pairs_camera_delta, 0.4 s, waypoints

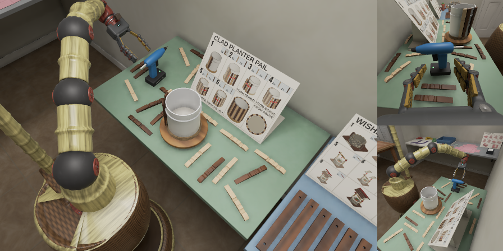R -227 -344 1274, 68 72 12, -62 65 -43, 80. Base. Camera 1001, 0 -55 -83

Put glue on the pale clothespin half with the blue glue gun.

position x=+66 y=+66 z=+11 rotation rx=-0.3 ry=-0.6 rz=-1.0 | base forward=+0 left=+0 turn_left=+0.0
